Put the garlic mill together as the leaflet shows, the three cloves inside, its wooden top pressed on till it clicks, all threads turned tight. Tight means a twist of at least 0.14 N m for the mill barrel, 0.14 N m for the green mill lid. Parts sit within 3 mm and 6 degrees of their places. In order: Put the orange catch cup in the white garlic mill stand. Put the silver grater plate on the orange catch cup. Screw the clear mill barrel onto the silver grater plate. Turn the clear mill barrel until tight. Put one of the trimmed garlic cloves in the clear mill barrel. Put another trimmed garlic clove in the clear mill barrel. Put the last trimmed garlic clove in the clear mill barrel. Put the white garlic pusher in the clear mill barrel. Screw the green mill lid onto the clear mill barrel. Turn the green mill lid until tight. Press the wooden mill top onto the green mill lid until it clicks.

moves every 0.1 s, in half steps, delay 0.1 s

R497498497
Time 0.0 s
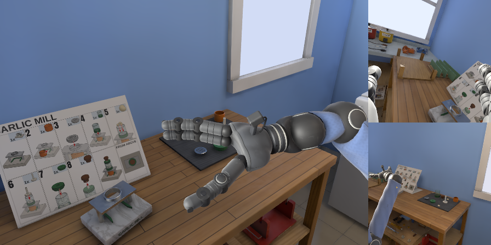C527 R493572349403506476476473593152t500408677i515590678m485590678e649636328

Re518490512
Re543474528
R499498498e558462538
Re558458540
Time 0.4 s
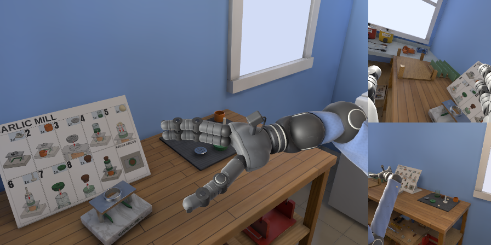C527 R493572349403507476476473593152t500408677i515590678m485590678e655631333

Re557456541
Re554454539
Re552452538
Re550450538
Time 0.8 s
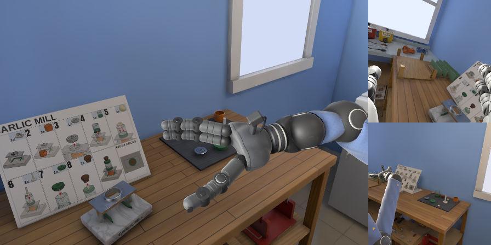C527 R493572349403507476475473593152t500408677i515590678m485590678e666621342

Re545450537
Re543448536
Re541446537
Re537446536
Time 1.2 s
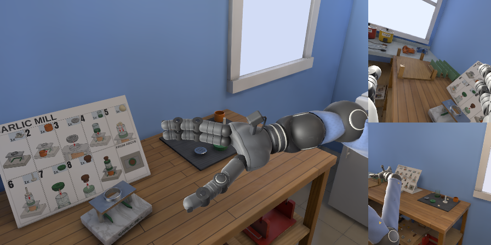C527 R493572349403507477476473593152t500408677i515590678m485590678e674610350

Re534446534
Re532444535
R499498498e530442533
Re528442534
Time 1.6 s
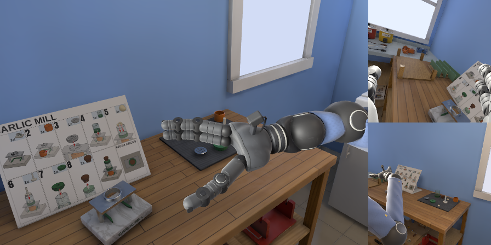C527 R493572349403507477476473593152t500408677i515590678m485590678e680599358

Re525444533
Re521444532
Re519442530
Re517440531
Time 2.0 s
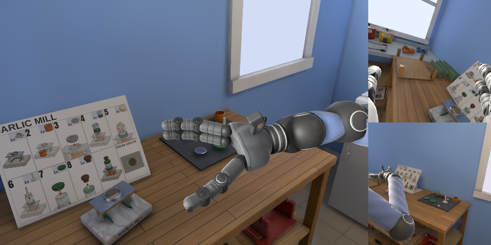C527 R493572349403507477476473593152t500408677i515590678m485590678e684587365

Re514442529
Re514442527
Re511442526
Re509440527
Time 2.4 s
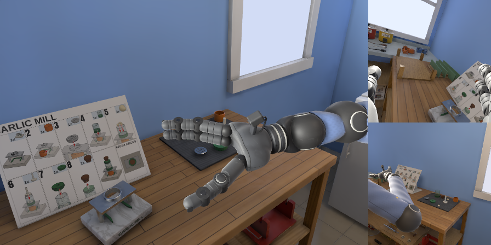C527 R493572349403507477476473593152t500408677i515590678m485590678e685575371

Re505438528
Re505440526
Re502442524
Re500442523
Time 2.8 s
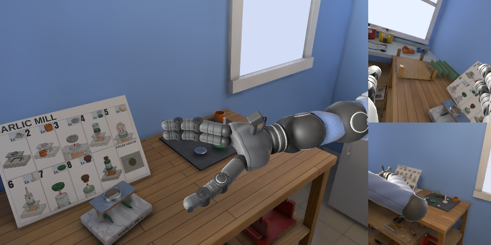C527 R493572349403507477476473593152t500408677i515590678m485590678e685562377

Re498440523
R497496497e496442522
Re494440522
Re493442521
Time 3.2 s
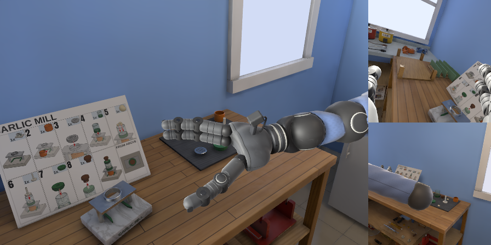C527 R493572349403507476476473593152t500408677i515590678m485590678e683550382

Re494452516
Re498470509
hold
R499498498
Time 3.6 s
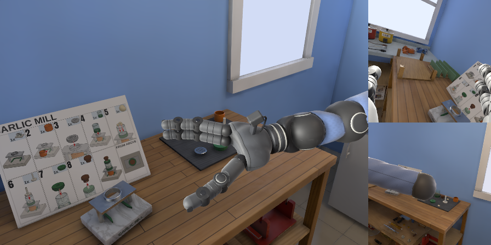C527 R493572349403507476476473593152t500408677i515590678m485590678e682543385

hold
hold
hold
B504498504
B513493512
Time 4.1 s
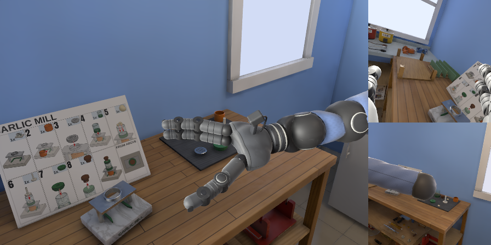C527 R493572349403507476475473593152t500408677i515590678m485590678e682543386

B524488521
B533484529
B540480536
B545478541
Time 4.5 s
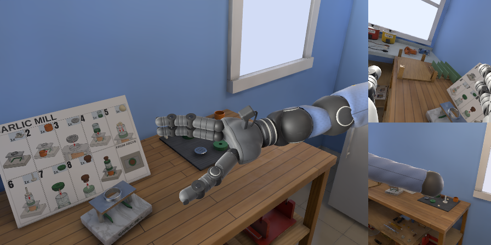C527 R488572357405507468468473591152t500408677i515590678m485590678e673543408

B546478542
B544479540
B541480537
B534483531
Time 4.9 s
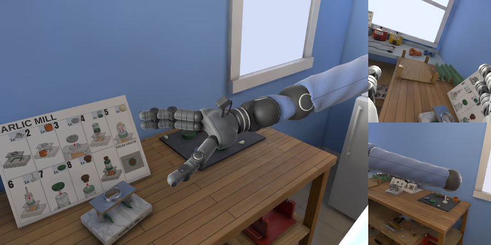C527 R478572367410507457457473586152t500408677i515590678m485590678e656543440

B524488522
B513494511
hold
hold
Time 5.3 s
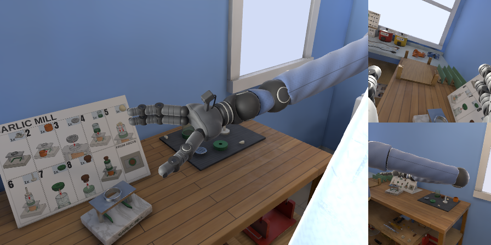C527 R475572370412507454454473584152t500408677i515590678m485590678e650543450

hold
hold
hold
hold
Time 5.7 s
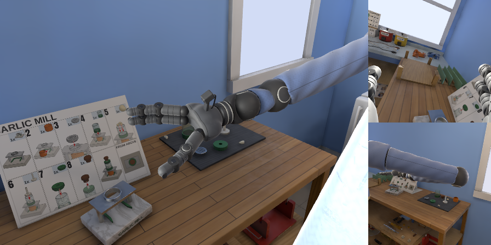C527 R475572370412507454454473584152t500408677i515590678m485590678e650543450

hold
hold
R503496505516502498500t500505500i500495500m500495500
R509494516531506494500t500512500i500488500m500488500
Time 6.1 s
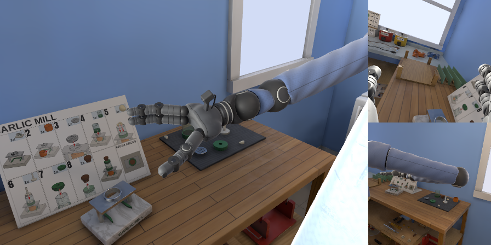C527 R476572371411509455454470584152t500409677i515589678m485589678e651541450

R511490526547508489500
R515492531561508488500t500510499i500490499m500490499
R519490538574506484500t500508499i500490499m500490499e507420504
R521490546582506480500t500507500i500489500m500489500e503442503
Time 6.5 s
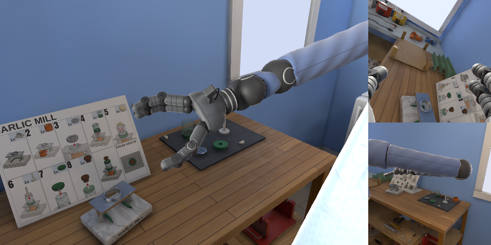C527 R478572377410528466455446571132t500422677i515576678m485576678e652525452

R522492552587502479500t500506500i500488500m500488500e489456507
R523494554591496476500t500506500i500487500m500487500e463448510
R523494556590492474500t500507500i500488500m500488500e445414513
R522494558588490472500t500508500i500488500m500488500e428376509
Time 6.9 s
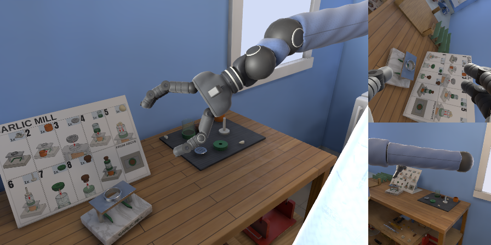C527 R485571391418557496443420520106t500431677i515559678m485559678e647514454

R523500562589484468500t500508500i500488500m500488500
R526504567592478463500t500509500i500489500m500489500
R531506577590474459500t500509500i500495500m500495500e423384490
R534510582587470456500t500510500i500496500m500496500e432402487
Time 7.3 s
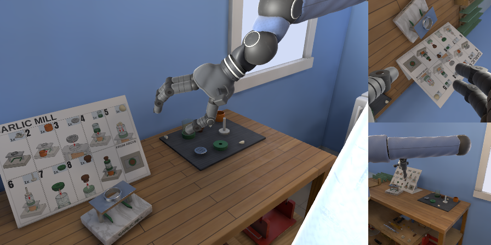C527 R490572404429567522430436469086t500440677i515548678m485548678e632490454

R536514586583464453500t500510500e453428488
R537518590578460450500t500499500e473456491
R537522590569458450500t500504500i500494500m500494500e501482496
R538524587562458452500t500504500i500499500m500499500e522498498
